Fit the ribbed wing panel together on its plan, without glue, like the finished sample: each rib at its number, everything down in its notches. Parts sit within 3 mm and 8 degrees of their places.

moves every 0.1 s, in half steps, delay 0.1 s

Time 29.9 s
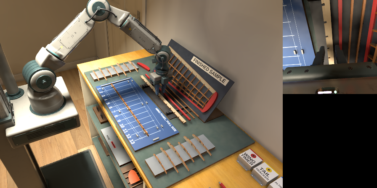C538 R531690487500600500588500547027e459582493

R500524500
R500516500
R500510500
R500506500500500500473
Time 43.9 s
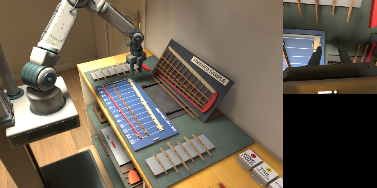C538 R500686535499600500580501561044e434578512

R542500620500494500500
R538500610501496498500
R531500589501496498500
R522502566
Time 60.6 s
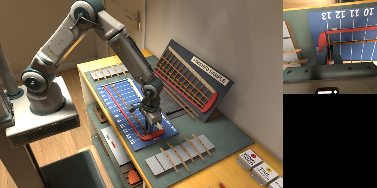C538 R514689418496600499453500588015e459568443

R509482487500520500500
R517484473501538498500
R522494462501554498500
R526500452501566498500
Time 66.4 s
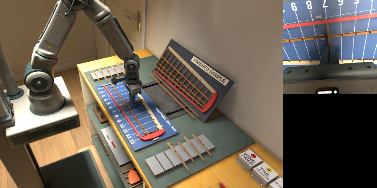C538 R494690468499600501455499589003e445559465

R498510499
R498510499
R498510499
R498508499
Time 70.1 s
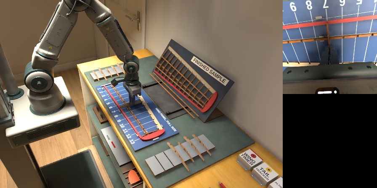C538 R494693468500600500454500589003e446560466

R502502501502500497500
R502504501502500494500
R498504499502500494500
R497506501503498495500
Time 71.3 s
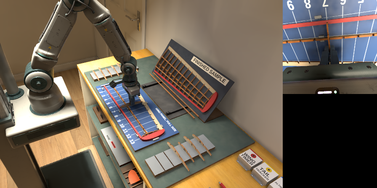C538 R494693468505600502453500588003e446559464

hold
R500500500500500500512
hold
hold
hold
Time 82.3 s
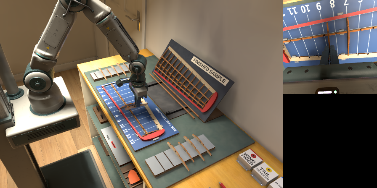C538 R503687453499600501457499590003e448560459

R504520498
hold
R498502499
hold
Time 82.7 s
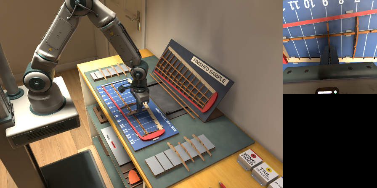C538 R503690453500600501454499589003e450561458

hold
R500502500
R500506500
R500510500
R500510500500502500500
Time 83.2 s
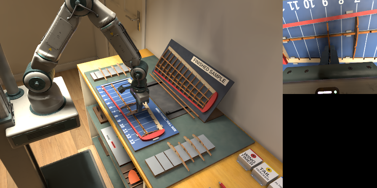C538 R503691453500600501455500589003e451562458

R498510499
R498508499500500500500
R497506501500498500500
R497504501500496500500
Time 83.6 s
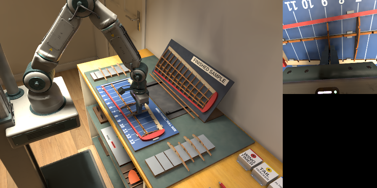C538 R503693453500600501455499589003e452563458

R496504502499494502500
R496504502499492502500
R498508503499498502500
R499508502
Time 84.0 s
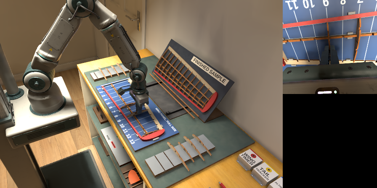C538 R503693453501600500452500588003e452563458

R500506500502504501500
hold
R500502500500500500500
hold
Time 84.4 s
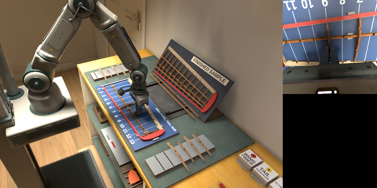C538 R503694453500600501454499589003e453563458

hold
R500502500500500500512
hold
hold
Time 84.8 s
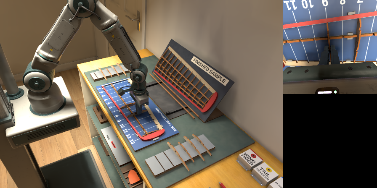C538 R503694453500600500453500588015e453563458

hold
R500498500
R500488500
R501474498
R504462493500506500500
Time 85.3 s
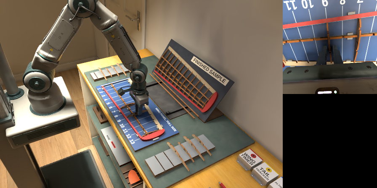C538 R503693453500600500453500588015e451562458

R510460485500512500500
R523474465500526500500
R534490443500540500500
R547498423500554500500
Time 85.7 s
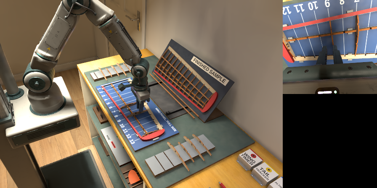C538 R506686448500600500466500594015e450561457

R555500411500564500500
R558500406500568500500
R558500406500568500500
R558500406501568498500e550544482
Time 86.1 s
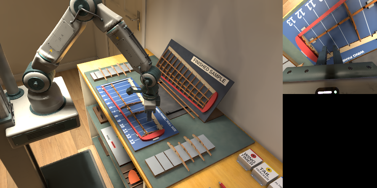C538 R518686430500600500511500599015e459568452

R559500405501568498500
R558500406498568499500
R558500406498568499500
R555500411498564499500
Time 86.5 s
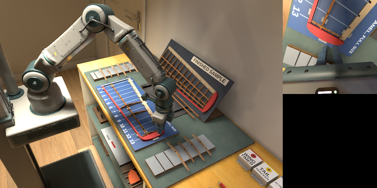C538 R531686410500600500558500582015e470579448

R550500418500558500500
R539500435501548498500
R530500450499536497500
R518504471498522499500
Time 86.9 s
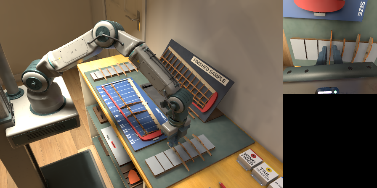C538 R541686395500600500585500553015e477590441

R510510488500510500500
R503514495
R499512497
R500508500
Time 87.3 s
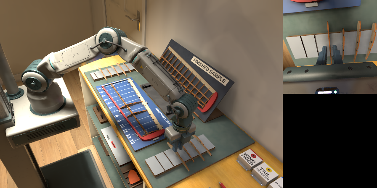C538 R543688392500600500588500547015e478593439

hold
hold
hold
R498512499
R497524501
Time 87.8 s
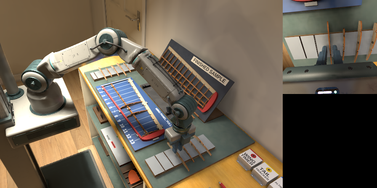C538 R543689392500600500588500547015e479593439

R499526502
R499516502
R500508500
R500504500498500499485
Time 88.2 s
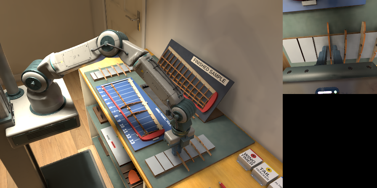C538 R542694392500600500588500547015e479595439

hold
R500500500500500500500
hold
R500498500
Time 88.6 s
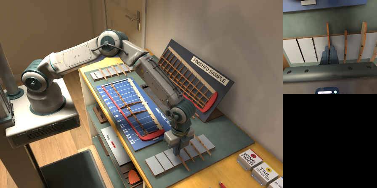C538 R542694392500600500588500547002e479595439

R500486500
R499472502
R492456512500496500500
R484450525500490500500
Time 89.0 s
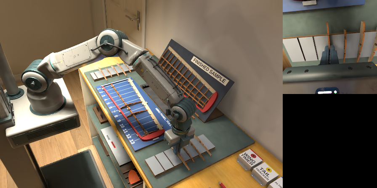C538 R542690392501600500588500547002e478592440

R469462552500480500500
R455482578499472502500
R443496599499464502500
R437500609502458501500
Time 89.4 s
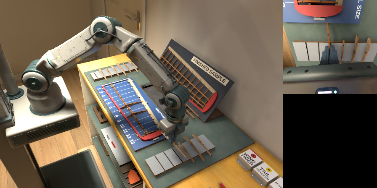C538 R535684404501600499579500561002e470579449

R432500613502456501500
R432500616501456503500
R432500616499456502500e445452552
R434500614500456500500
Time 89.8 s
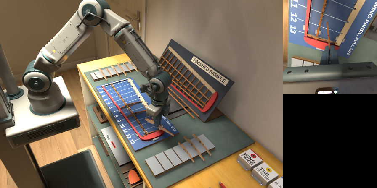C538 R520684428500600500556500583002e458567459

R432500613502456501500
R432500613501456503500
R432500616499456502500
R434500617500458500500
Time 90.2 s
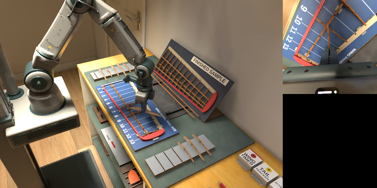C538 R505684452500600500527500596002e446560467

R434500614500458500500
R434500614502456501500
R432500616501456503500
R432500616499456502500
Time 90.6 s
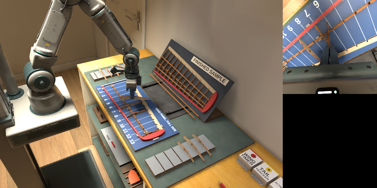C538 R491684476500600500495500600002e436555473

R433500611500458500500
R436500606502460501500
R447502590502466501500
R459506571500472500500
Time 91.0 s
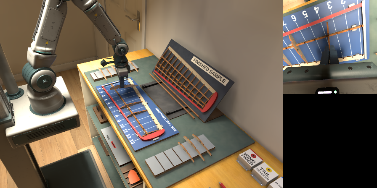C538 R477684498500600500466500594002e428554479

R472520546500482500500
R485530526502490501500
R495528511502496501500
R500518504
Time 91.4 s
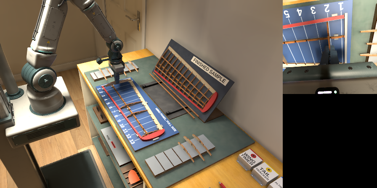C538 R471689507500600500455500589002e430556483

R500508500
hold
hold
hold
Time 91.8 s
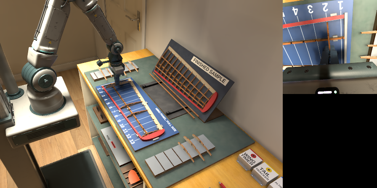C538 R471690507500600500455500589002e431557484

hold
R500504500
R500510500
R498512499
R498510499
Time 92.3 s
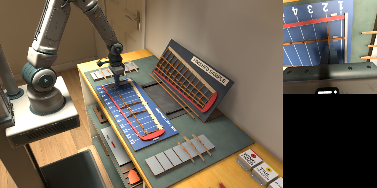C538 R471691507500600500455500589002e432557484

R498508499
R498506499500498500500
R497504501
R497504501499496502500
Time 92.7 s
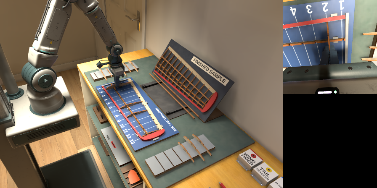C538 R471693507500600500454500589002e432558485

R497504501499494502500
R497506501499498502500
R500508500499502502500
hold
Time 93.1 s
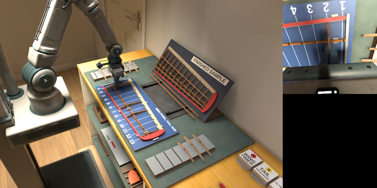C538 R471693507500600500453500588002e433558485

hold
R500502500500500500513
hold
hold
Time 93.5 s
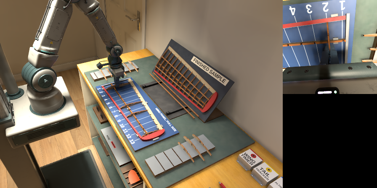C538 R471694507500600499453500588015e433559486

hold
hold
R500490500
R500474500
R496464502500506500500
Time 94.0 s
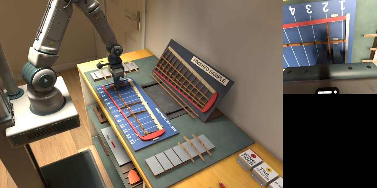C538 R471693507500600499453500588015e431557485

R492462509500514500500
R485472524500530500500
R473486538500546500500
R463498550500560500500
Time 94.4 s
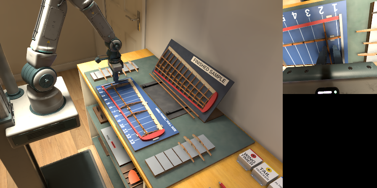C538 R469686510500600500468500595015e425555485

R460502558502570501500
R459500559502574501500
R458500558500576500500e453508543
R457500560500576500500
